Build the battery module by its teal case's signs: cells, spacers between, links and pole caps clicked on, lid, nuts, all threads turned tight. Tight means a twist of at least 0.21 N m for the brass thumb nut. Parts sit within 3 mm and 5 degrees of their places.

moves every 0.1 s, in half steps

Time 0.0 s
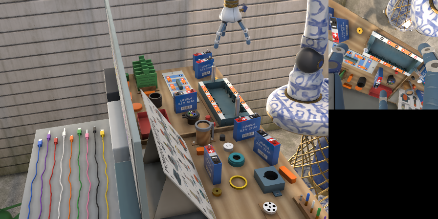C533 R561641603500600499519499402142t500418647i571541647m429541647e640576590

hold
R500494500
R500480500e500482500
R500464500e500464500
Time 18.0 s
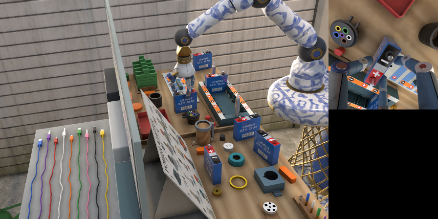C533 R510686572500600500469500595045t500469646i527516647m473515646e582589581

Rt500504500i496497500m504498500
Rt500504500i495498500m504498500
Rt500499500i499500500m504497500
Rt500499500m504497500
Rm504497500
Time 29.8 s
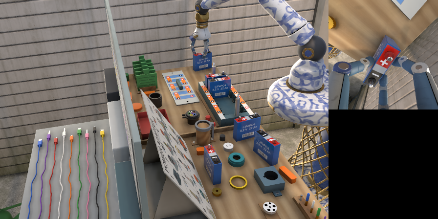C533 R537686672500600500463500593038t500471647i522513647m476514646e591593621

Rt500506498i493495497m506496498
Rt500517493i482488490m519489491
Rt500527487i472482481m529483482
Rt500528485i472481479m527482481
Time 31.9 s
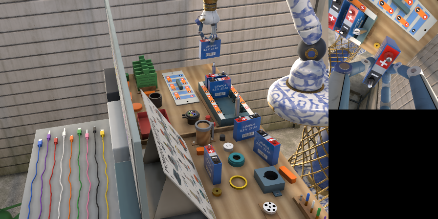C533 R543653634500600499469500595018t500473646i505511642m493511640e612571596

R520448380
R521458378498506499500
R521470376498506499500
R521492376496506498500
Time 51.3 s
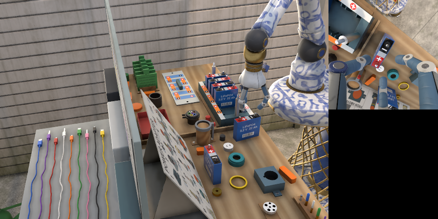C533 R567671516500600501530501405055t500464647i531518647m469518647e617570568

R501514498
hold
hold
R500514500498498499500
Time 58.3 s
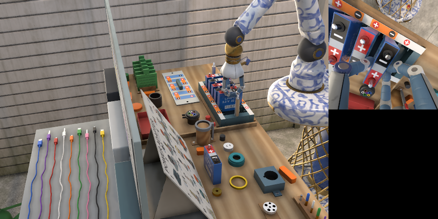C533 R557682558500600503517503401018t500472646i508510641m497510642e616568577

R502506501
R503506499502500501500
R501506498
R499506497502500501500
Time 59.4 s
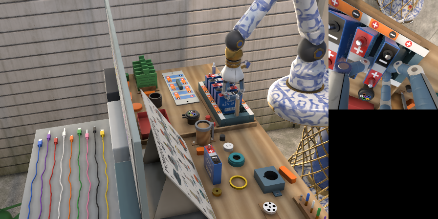C533 R557685558500600505517505402018t500472646i508510641m497510642e614569576

R501502498t500501500i499500500m501500500
Rt500499500i501500500m499500500
R501500498t500499500i501501500m499501500
Rt500499500i502501500m498501500
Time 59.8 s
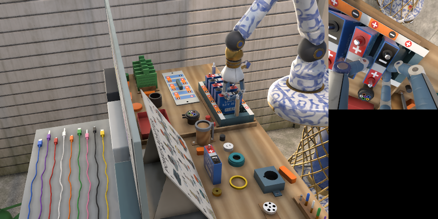C533 R557685558500600506517506402022t500469647i509511642m495511643e614569576

Rt500498500i502501500m498501500
Rt500495499i510503502m489503502
Ri512503503m483504503
R501500498t500495499i512503503m483503503
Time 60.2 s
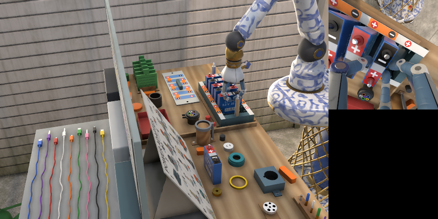C533 R557685557500600506517506402032t500467646i516513643m487513644e614569576

Rt500495500i508502503m488502502
Rt500496501i505501502
R500496500t500496501i503501501
R499486502m498500501
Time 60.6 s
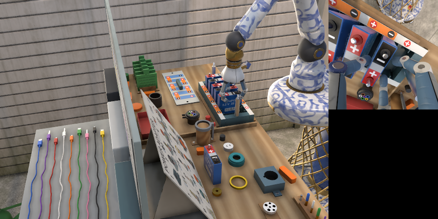C533 R557685557500600506517506402046t500465646i524515646m475515646e614569576

R499470502t500497501
R500452491499496502500t500492500i506503500m494503500
R505434473500488500500t500492501
R506430445500474500500t500498500
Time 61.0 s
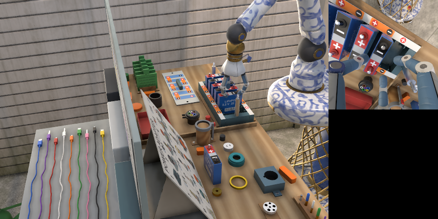C533 R557676555499600505520505402056t500458647i529517646m471517646e620567577

R507440413498460499500t500504500m498501500
R505460390498450499500t500507499
R500476378498444499500t500506500
R493488375498442499500
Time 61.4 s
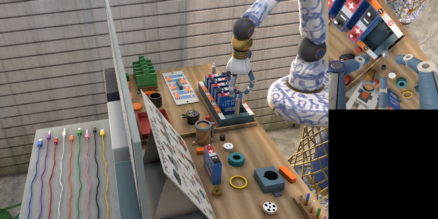C533 R558666534498600504552505415056t500463646i531518646m469518646e619568573

R485496377498442499500
R478502378497442501500
R470508379497440501500
R461512383497440501500
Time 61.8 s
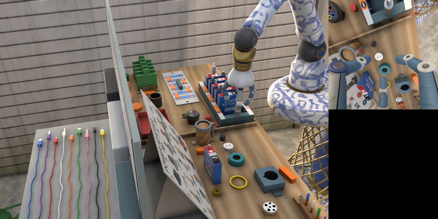C533 R554666508497600503583504444055t500464647i531518646m469518646e607575563

R452516385497442501500
R445518388498442504500
R439518392498442504500
R434518401498442504500
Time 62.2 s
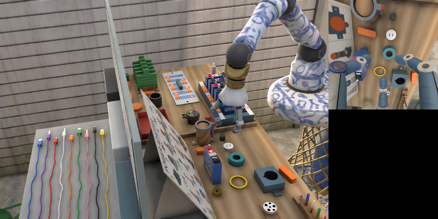C533 R543669484496600501599504484055t500464647i531518646m469518646e592591548

R432518410497444505500
R441516431499456506500
R457510453500470504500
R474506473498482504500
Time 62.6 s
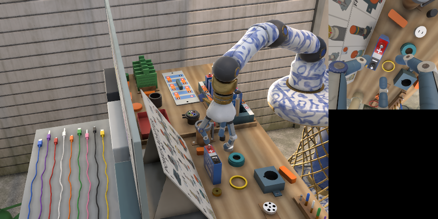C533 R532671469494600500599506516055t500464647i531518646m469518646e585613533

R488504489
hold
hold
hold
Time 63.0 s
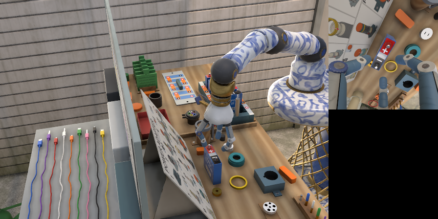C533 R530672468493600498598507519055t500464647i531518646m469518646e585615532

hold
R499514502500498500500
R499528502500496500500
R500534504500494500500
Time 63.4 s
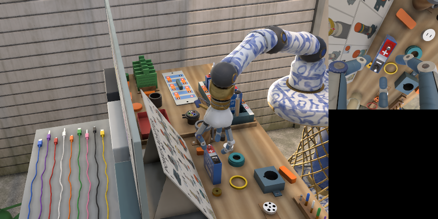C533 R530676468493600498597507521055t500464647i531518646m469518646e585615532

R500534504500494500500
R501534503
R500536500t500503500i498499500m502499500
R500532500t500505500i496498500m504498500
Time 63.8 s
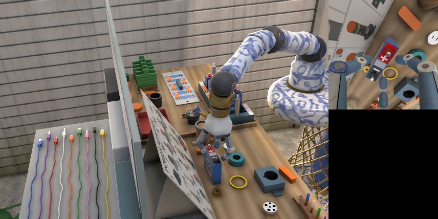C533 R530683468493600498597507523053t500466647i530518646m470517646e584615533

R502528501t500505500
R500516500t500505500i496498500m504498500
Rt500505500i496498500m504498500
Rt500505500i496498500m504498500
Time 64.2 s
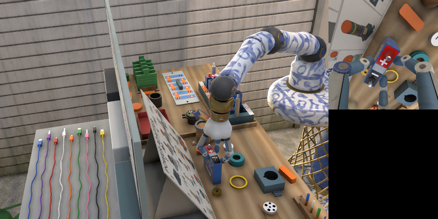C533 R530686468493600498597507523042t500471647i525515646m475515646e583616534

R502500501t500501500i497498500m504498500
R502500501i497497500m504497500
Ri497497500m504497500
Ri496498500m504497500
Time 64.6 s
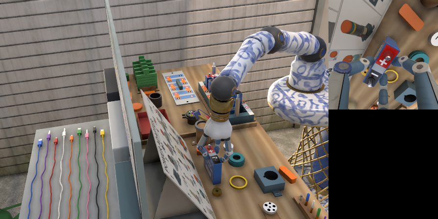C533 R530686468493600498597507523037t500471647i522513646m478513647e583616534

Ri496498500m504497500
Ri501500500m504497500
Rm505497500
Rm505496500
Rm506496499
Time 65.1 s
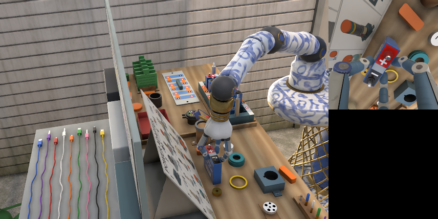C533 R530686468493600498597507523035t500471647i522513647m482512648e583616534

Rm504496499
Rt500512496i487493495m514490492
Rt500523490i475486486m525484483
Rt500530485i468481478m532479474
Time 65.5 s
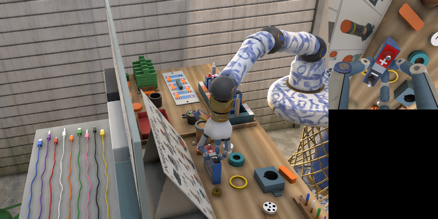C533 R530686468493600498597507523021t500472647i511511642m493511644e583616534

Rt500530484i477483483m524479478
Rt500530485i482483485m520480481
hold
hold
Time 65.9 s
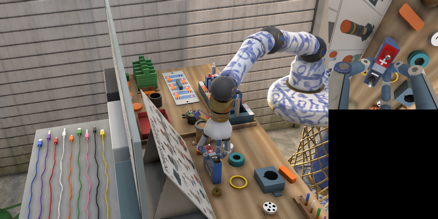C533 R530687468493600498597507523018t500473646i508511641m496511642e583616534

R499480502
R497460505500502500500
R492434516500512500500
R483416534500524500500
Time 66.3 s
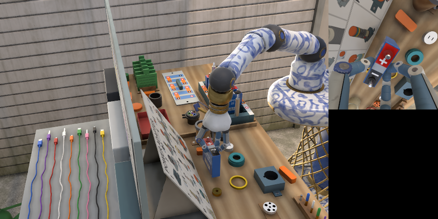C533 R529677470493600499598507518018t500473646i508511641m496511642e584614534

R470412559498536499500
R462424582499544497500
R462440600501550498500
R468454610501550498500i483482485m518479481
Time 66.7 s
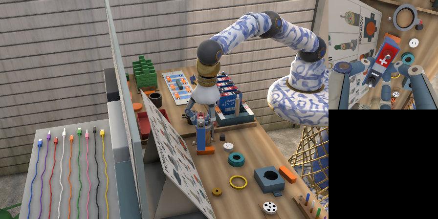C533 R521663488494600500599506485018t500473646i508511641m496511642e583605543

R478464617501550498500
R489472621501550498500
R509480622500550500500
R528488620500550500500
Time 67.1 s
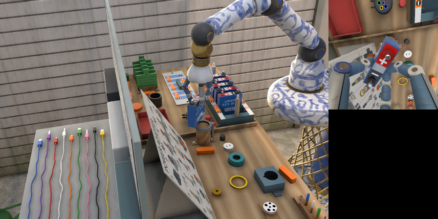C533 R521659513495600502587505450018t500473646i508510641m496511642e586590560

R548492613503550499500
R564496603503550499500
R582500590503550499500
R593504582503550499500m518478481
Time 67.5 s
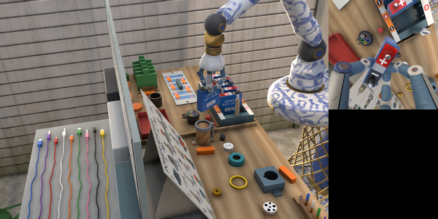C533 R535660535496600504563506422018t500473646i508510641m496511642e601576572

R600508568503550499500
R603516558501550498500
R592534543501548498500
R574548531503544499500
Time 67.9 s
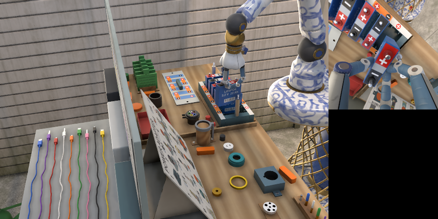C533 R555666546497600505531506405018t500473646i508510641m496510642e619567577

R544548516503532499500
R521538507503520499500
R506520501
Ri484481485m517477481
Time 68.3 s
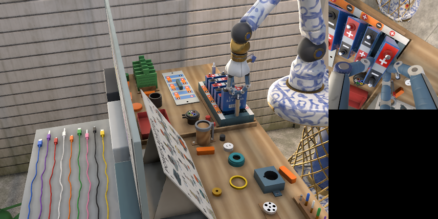C533 R559673547498600507518507402018t500473646i508510641m496510642e620567576

R500496500500500500500
hold
hold
R500498500498500499500
R501500503
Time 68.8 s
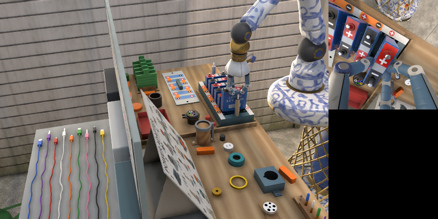C533 R559674547498600506518506402018t500472646i508510641m496510642e620567576

R500502504496502498500
hold
R499502502498500499500
R499504502498500499500
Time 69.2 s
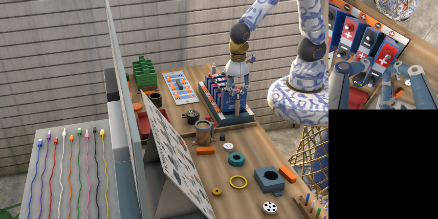C533 R559675548499600504517504402018t500472646i508510641m496510642e619567577

R500506500
R502506501
R502508501
R500508500
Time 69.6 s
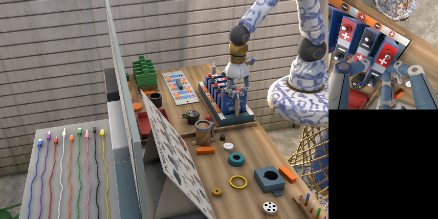C533 R559677548500600504517504402018t500472646i508510641m496510642e618568577

R500506500m516476482
R500506500
R500506500
R501506498
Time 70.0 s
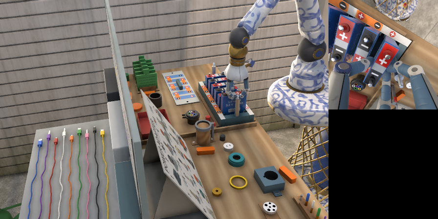C533 R559679548500600504517504402018t500472646i508510641m496510643e616568576

R503506499
R503506499
R501506498502500501500
R501506498
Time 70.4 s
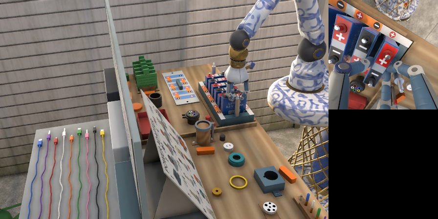C533 R559681548499600505517505402018t500472646i508510641m496510643e615569576

R501506498503500499500i482484485m516475481
R500506500
R501506498
R501506498502500501500
